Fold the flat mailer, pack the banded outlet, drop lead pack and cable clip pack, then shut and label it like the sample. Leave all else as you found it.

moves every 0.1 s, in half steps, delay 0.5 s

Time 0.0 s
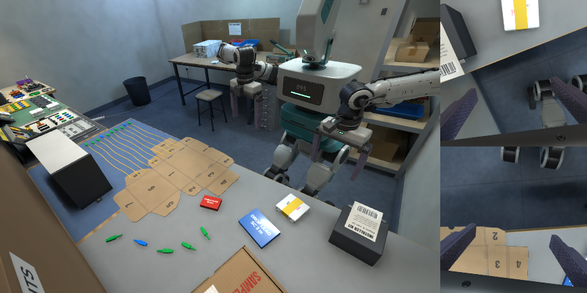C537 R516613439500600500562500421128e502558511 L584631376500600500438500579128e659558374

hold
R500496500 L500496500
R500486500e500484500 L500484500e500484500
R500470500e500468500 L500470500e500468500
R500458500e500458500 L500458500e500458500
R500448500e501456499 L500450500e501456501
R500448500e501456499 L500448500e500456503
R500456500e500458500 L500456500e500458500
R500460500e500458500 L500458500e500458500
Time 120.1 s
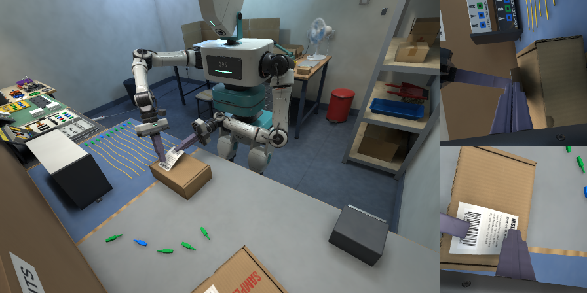C537 R423638414512591461438477425000e399554510 L434638428424519438512598514000e553640441

hold
L503502503
L515502519505500496500
L533502538511500491486
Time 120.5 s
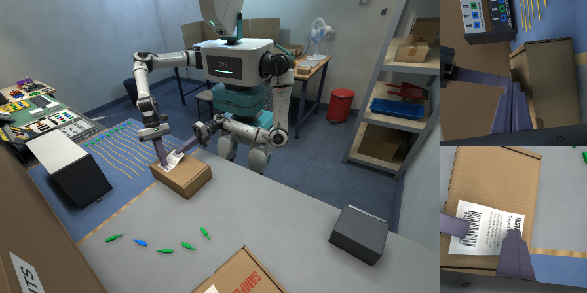C537 R422644414512591461438476426000e399557509 L434641428424521438514598516000e554640441

L551512541519500485500
L556528534523500481500e526504510
L535538515522500482500
R501506502 L506536498517500486500
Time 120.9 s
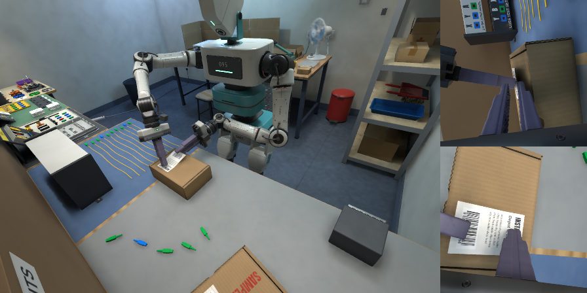C537 R422644414512591461438476426000e399557509 L434641428424521438514598516014e554640441

R505506506 L492524491
R513506516503500497500 L492510493
R525508531507500497500
R535510541509500495500 L499500498
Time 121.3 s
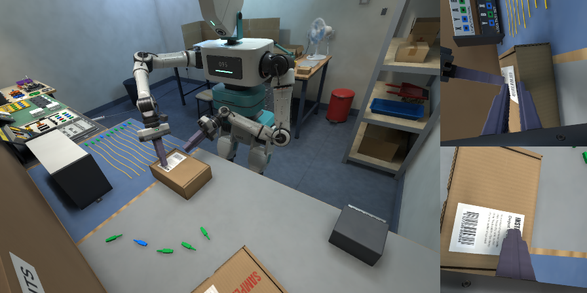C537 R422644414512591461438476426000e399557509 L444644436427536442523593528014e558641444

R538508547508500494500
R539508548509500492500
R539508545509500492500
R537508542508498494500e498490510
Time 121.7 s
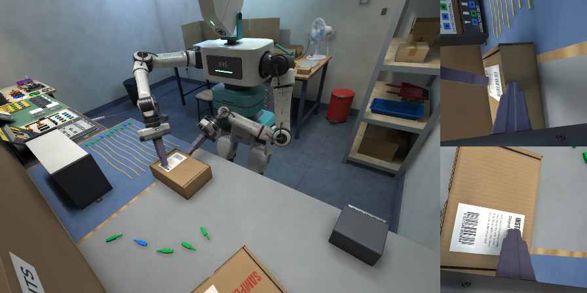C537 R423644415512591461437477426000e399557510 L445649436429544445529589535000e558641444

R533506538508498494500
R526504533
R516490520505500496500
R506474508
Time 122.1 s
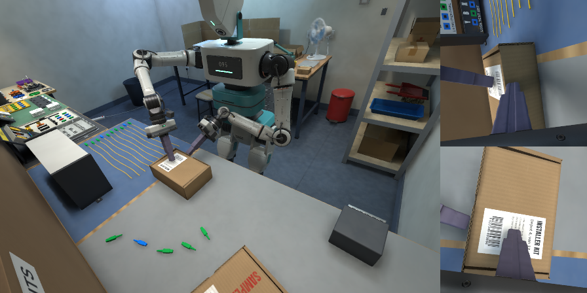C537 R430645423515592465436482425000e398555513 L445649436429544445529589535000e558641444

R499476498
R500492500
hold
hold
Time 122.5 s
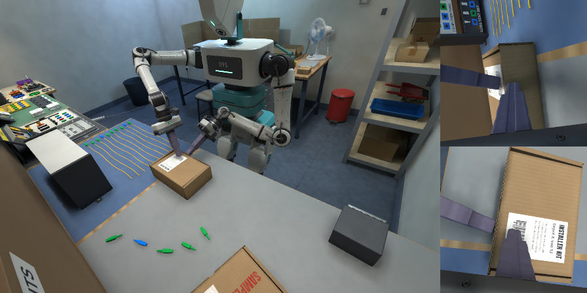C537 R437646431519593469436488424000e397553515 L445649436429544445529589535000e558641444

R488472502500500500540 L516494507
R475444507500500500540 L531486513500500500540
R455432524498500501540 L542476502500500500540
R439438542500500500540 L547468482499500498540
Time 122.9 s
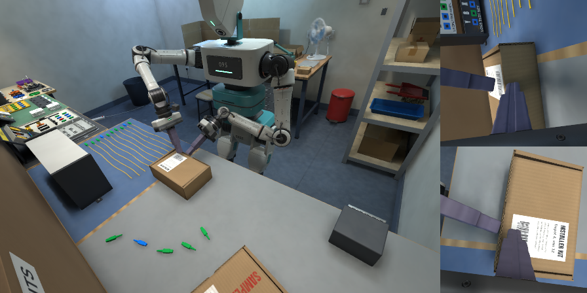C537 R438642432520593470436489424000e397551516 L444649435429544445529589535000e558641444

R427448553500500500540e482484579 L546464471499500498540
R424458559500500500536 L539464466500498500540
R433466554 L533468468500498500540
R449476541 L525476474500500500530
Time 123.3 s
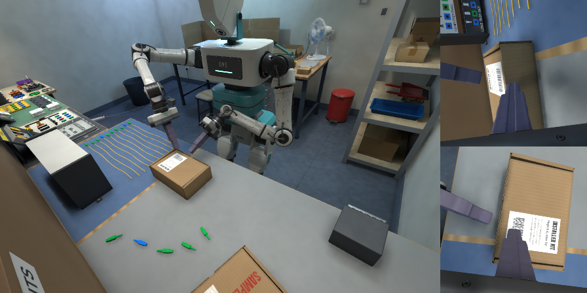C537 R434634433520593470436489424002e396549519 L449647437429544445529589535000e560641444

R472486523 L516486485
R491496508 L505494493
hold
hold
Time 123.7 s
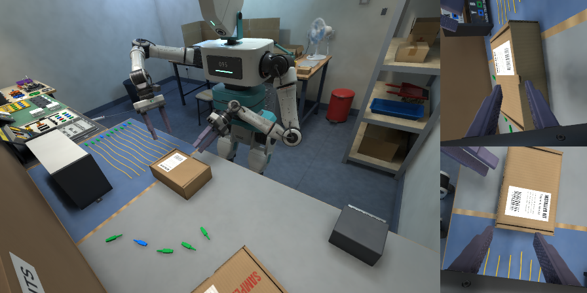C537 R418623445520593469436488424070e392546536 L458639431429544445529589535050e568639439

hold
hold
hold
hold
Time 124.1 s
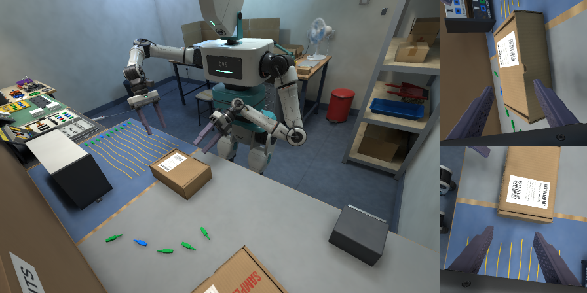C537 R413621449520593469436489424070e391547544 L461636428429545445529589535070e571637436

hold
hold
hold
hold
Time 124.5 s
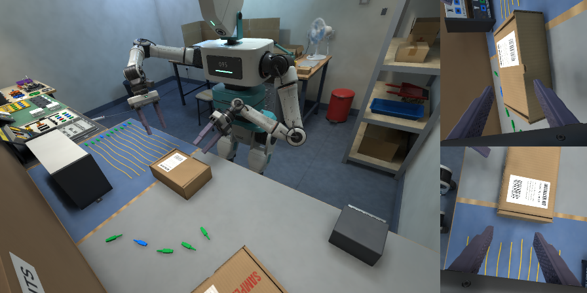C537 R413621449520593470436489424070e391547543 L461636428429544445529589535070e571637436

hold
hold
hold
hold
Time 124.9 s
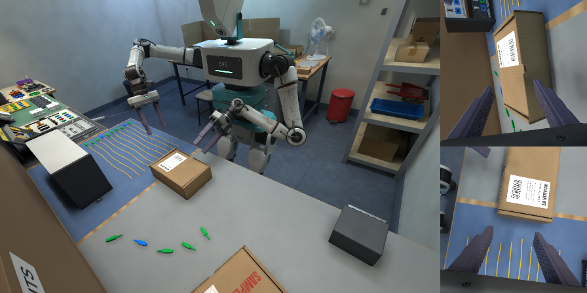C537 R413621449520593470436489424070e391547543 L461636428429544445529589535070e571637436

done
